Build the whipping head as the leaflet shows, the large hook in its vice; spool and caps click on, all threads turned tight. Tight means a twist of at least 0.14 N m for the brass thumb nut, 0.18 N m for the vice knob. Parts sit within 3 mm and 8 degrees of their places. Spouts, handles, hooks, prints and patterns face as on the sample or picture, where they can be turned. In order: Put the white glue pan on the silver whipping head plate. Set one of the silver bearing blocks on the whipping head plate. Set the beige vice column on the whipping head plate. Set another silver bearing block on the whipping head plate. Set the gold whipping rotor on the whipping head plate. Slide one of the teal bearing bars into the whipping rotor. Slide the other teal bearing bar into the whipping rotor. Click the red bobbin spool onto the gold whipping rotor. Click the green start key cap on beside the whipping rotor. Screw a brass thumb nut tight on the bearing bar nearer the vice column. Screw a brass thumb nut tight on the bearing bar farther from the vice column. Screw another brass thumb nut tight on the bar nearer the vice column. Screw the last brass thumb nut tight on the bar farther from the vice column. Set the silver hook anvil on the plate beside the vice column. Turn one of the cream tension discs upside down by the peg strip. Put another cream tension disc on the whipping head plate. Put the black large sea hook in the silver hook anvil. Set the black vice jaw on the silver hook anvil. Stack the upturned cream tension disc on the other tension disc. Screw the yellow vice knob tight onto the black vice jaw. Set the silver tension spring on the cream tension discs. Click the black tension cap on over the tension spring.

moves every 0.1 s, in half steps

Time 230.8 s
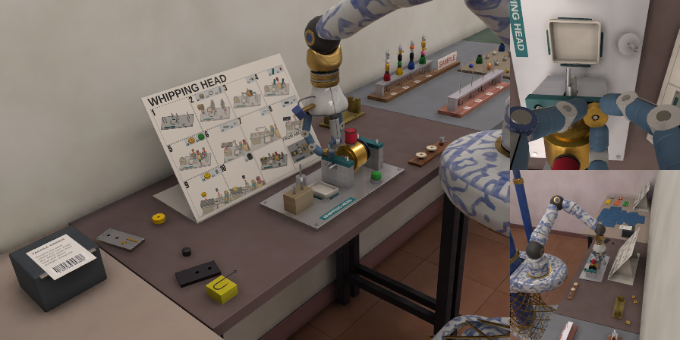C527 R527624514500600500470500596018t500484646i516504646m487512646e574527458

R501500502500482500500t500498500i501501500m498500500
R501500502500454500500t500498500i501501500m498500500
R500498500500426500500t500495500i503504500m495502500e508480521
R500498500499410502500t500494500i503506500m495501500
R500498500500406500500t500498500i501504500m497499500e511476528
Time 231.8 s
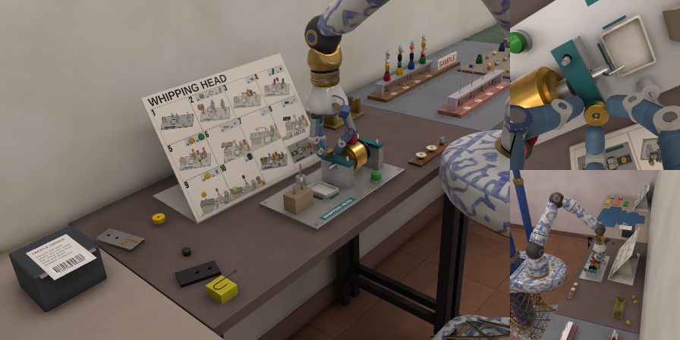C527 R527624514500600500402500522022t500481646i517509646m484509647e578519467

Rt500504500i496498500m504498500
Ri500501500m500499500
Rt500502499i495497498m504497498
Rt500508496i486492493m513492493
R499500502500502500500t500512494i482490490m517490490
hold
R500498500500504500500
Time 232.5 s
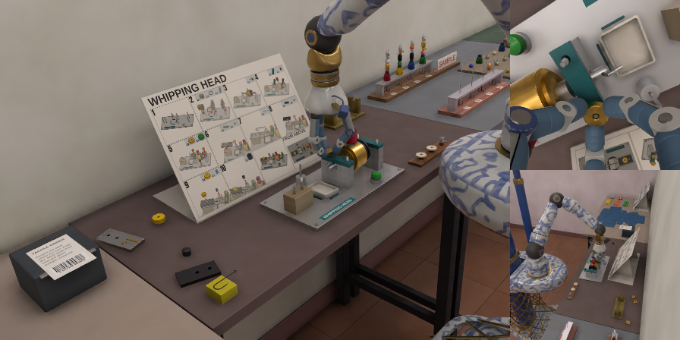C527 R527624514500600500403500523016t500484646i515508646m487508646e578519467

R500498500500506500500m515492491
R500498500500520500500
R502498501500538500500
R502500501500550500500
R502500501500556500500e492516479
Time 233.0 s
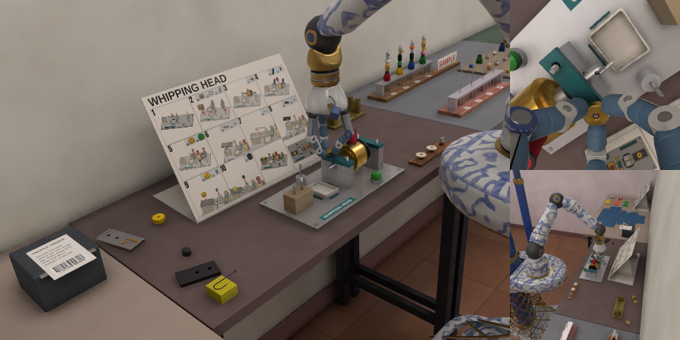C527 R527624514500600500411500546016t500484646i516505646m488510646e577520466

R500498500500560500500t500510495i481496491m513488492
R500498500500562500500t500512494i477497489m514485490
R500500500500562500500t500514493i474497487m515483488
R500500500500560500500t500515492i472496485m517481486e492520479
R500498500500560500500i472497485m515480487
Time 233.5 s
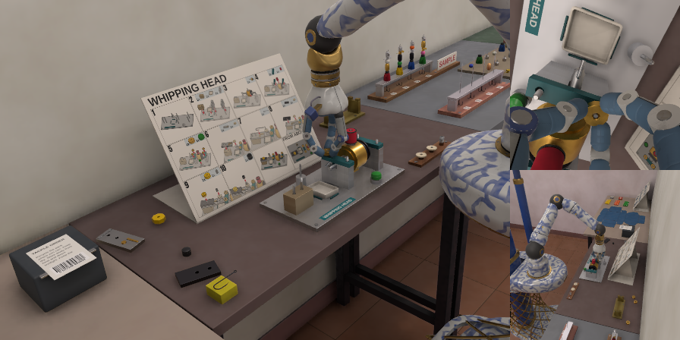C527 R527624514500600500448500585016t500484646i517504646m491512645e575524460

R500500500500558500500m514479487
R500498500500536500500m513478487
R500498500501514498500
hold
Rt501516491i473496485m512477487
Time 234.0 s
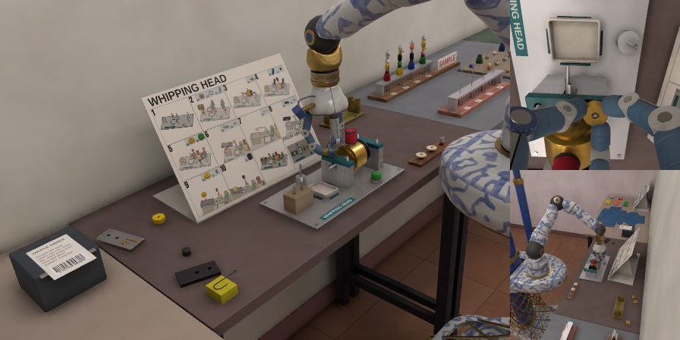C527 R527624514500600500472500596016t500484646i515506646m491512645e574527458

Rt501512494i482493490m512484490
Rt500504498i493499497m504494497
R500498500500500500500t500499500i501500500m500501500
R500498500500496500500t500499500i500501500m499501500
R500498500500494500500t500498500i501501500m498500500
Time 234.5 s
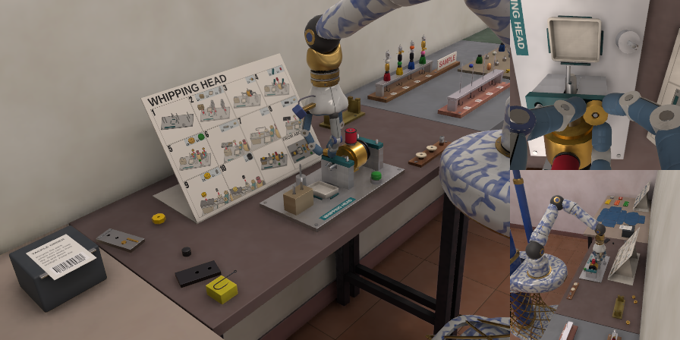C527 R527624514500600500470500596020t500482646i518506647m490513646e574527458

R500498500500492500500t500498500i501502500m498500500
R500496500500492500500t500496500i503503500m494501500
Rt500496500i502504500m492500500
Rm493499500
Rm496499501
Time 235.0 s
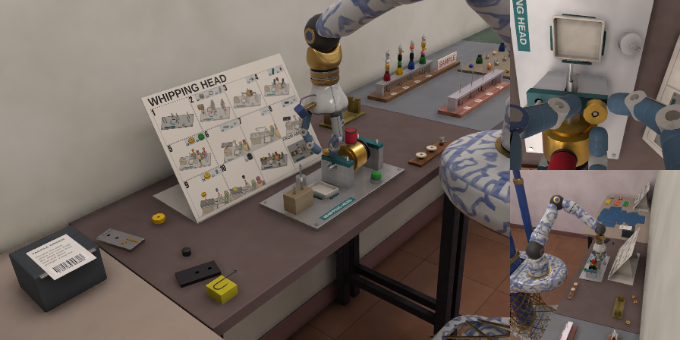C527 R527624514500600500466500594029t500477646i520510647m482513646e574526459

Rm498499501
R502496501i500501500
R501480502m499499500e507496496
R502460507e513488499
R508446529e513480514
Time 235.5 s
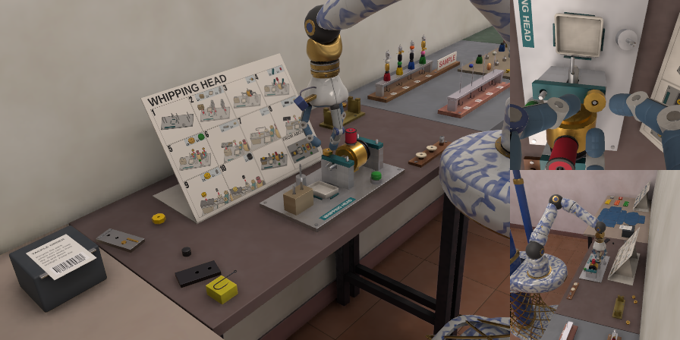C527 R527618515500600500466500594030t500477646i520512647m480512647e576525459

R515442556e506476531
R523454586500500500500e492482548
R527470601t500497501i503502500m497502500e483490560
R530488606500496500500t500496501e477496566
R528496606500488500500t500497500e476500570
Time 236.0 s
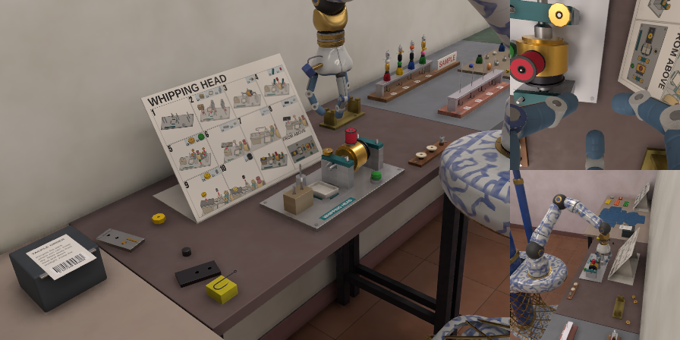C527 R533610536500600500465500594035t500475647i522513647m478513647e574521471

R527500608502476501500i502501500e478500577
R527502610502466501500e481504582
R519506614502460501500e480510590
R509514613502460501500e477522593
R493524610502460501500e473536594
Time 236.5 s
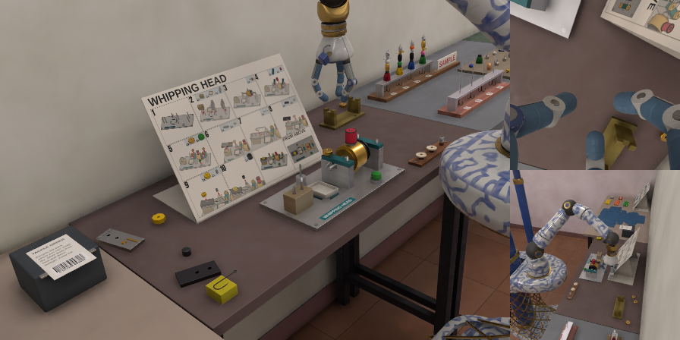C527 R538611565500600500439500579038t500473646i524514647m477514647e568523494

R476536604499460502500e471550594
R458546594499458502500e470560591
R446552584501458502500e473568586
R436558577503458503500
R433562572501460502500
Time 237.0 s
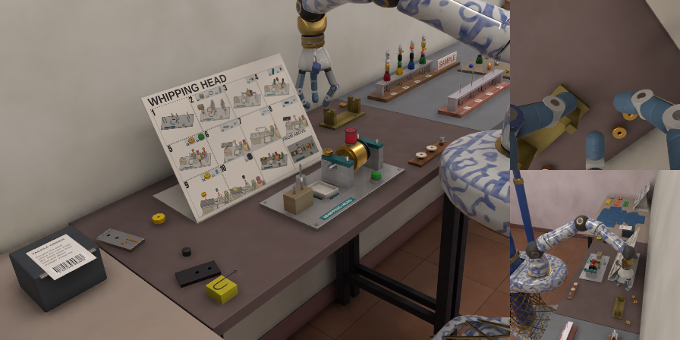C527 R525625591501600499413501549038t500473646i524514647m477514647e561540518

R436558563501464502500
R445554555501468502500
R458544538503474503500
R472532523501482502500
R485518508
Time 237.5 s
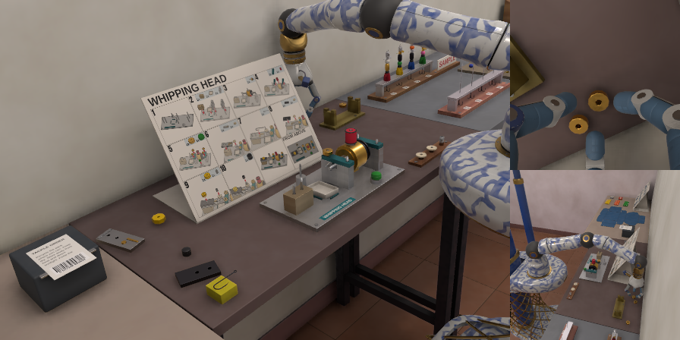C527 R515636601501600499404501527038t500473646i524514647m477514647e561559536

R493506502
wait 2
R500500500
hold
R500506500
R500520500
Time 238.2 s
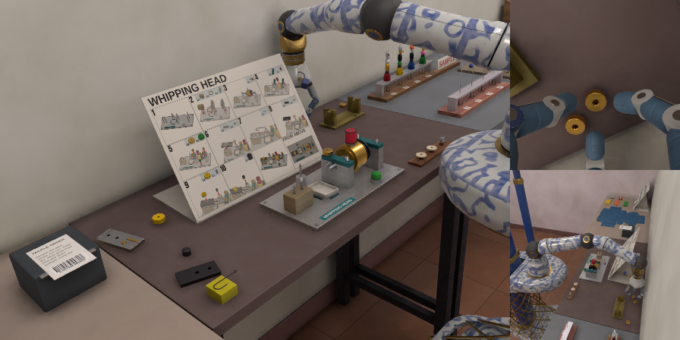C527 R514637602500600500404500527038t500473646i524514647m477514647e561561537

R498528499
R500528500
R501520498
R501510498
hold
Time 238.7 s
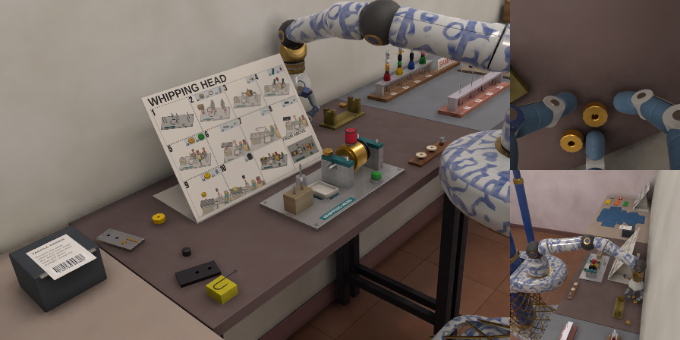C527 R514643601500600500404500527038t500473646i524514647m477514647e560563537

hold
Rt500504500i496497500m504497500
hold
Rt500504500i496497500m504497500
Rt500504500i495498500m505497500
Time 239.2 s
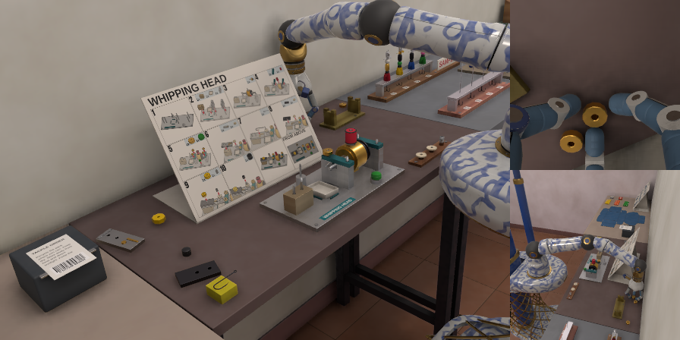C527 R514643601500600500404500527029t500478646i520511647m481511647e560563537

Rt500504500i495498500m505498500
Rt500504500i495498500m505498500
Rt500504500i495497500m505497500
Rt500504500i495497500m505497500
Rt500501499i497498498m503498498
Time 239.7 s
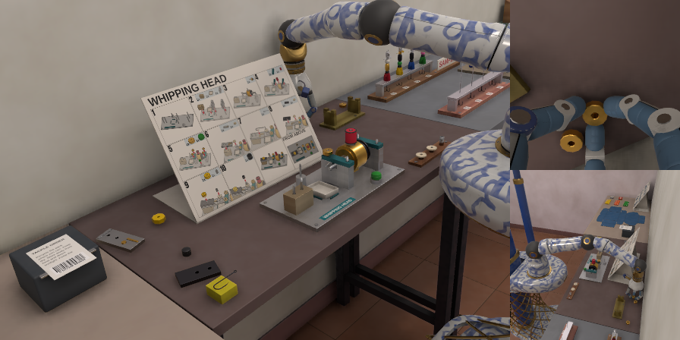C527 R514643601500600500404500527019t500482647i515509648m486508648e560563537

Rt500504498i493496496m507496496
Rt500508496i489494493m511494493
Ri489494494
hold
hold
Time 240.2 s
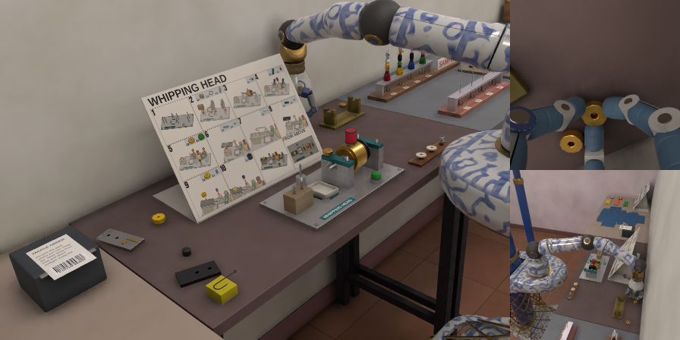C527 R514643601500600500404500527017t500482646i514508646m486507646e560563537

R500488500
R503474497
R515466485500504500500
R530464469500510500500e488444449
R545462453500514500500
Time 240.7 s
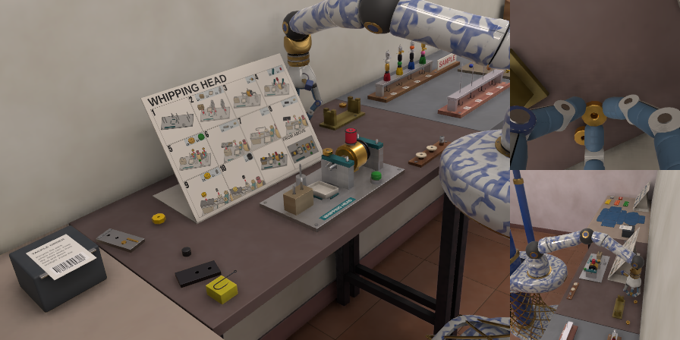C527 R518636597499600500405499531017t500482646i514508646m486507646e560556531

R557464439501516498500
R566468430499518498500
R569468420499520498500
R566470415499520498500e519426418
R561470411499520498500e524434417
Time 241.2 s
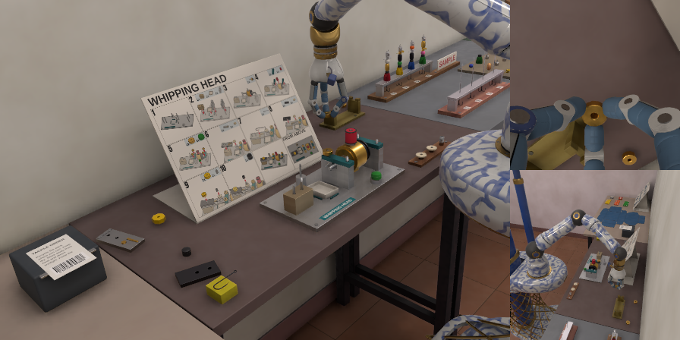C527 R535628578499600500412499547017t500482646i514508646m486507646e562534511

R552472407499520498500t500508496m510496495e530440419
R543472402499520498500e534444418
R531472399499520498500e536452417
R522474396499520498500e540458418
R515478398499520498500e541464422
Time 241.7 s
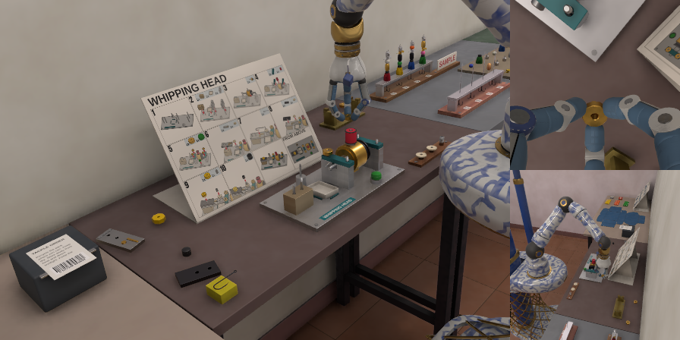C527 R544621552499600500421499562017t500483646i514508646m486508646e572519489

R511480403498518499500e541472429
R507484417498516499500e536480440
R505490433499514498500
R502498451499510498500
R502502465498506499500i490493494
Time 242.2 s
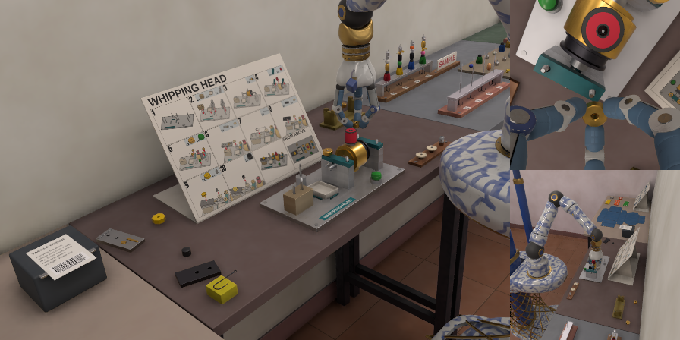C527 R546618534500600500430500571017t500483646i514508646m486508646e581514474

R503502484
hold
R500500500
hold
hold
R499504502
